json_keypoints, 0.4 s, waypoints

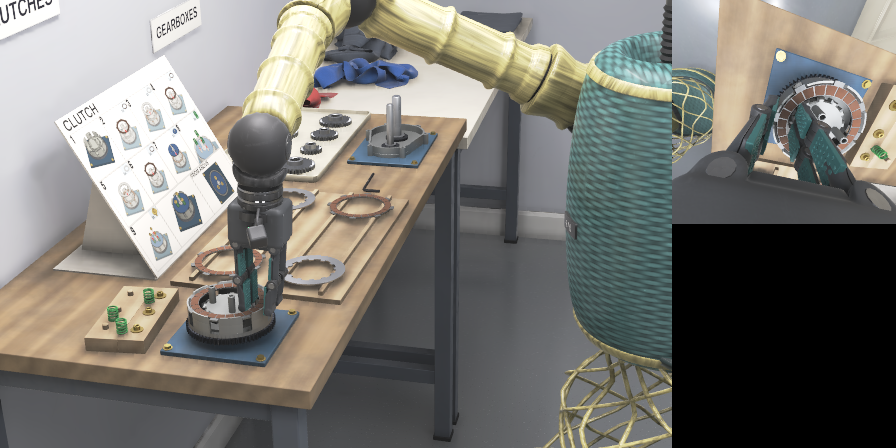R 711 186 72, 5 -2 -100, 93 -37 6, 25. Base. Camera 714 1639 793, -7 -92 -39, -100 9 -3
{"arm": {"points": [704.6, 187.8, 191.4, 690.5, 194.0, 70.3, 731.8, 177.4, 72.9]}, "base": [0.0, 0.0, 0.000]}

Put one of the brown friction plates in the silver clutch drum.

{"arm": {"points": [704.6, 187.5, 189.4, 683.7, 196.4, 67.9, 738.9, 174.2, 71.3]}}
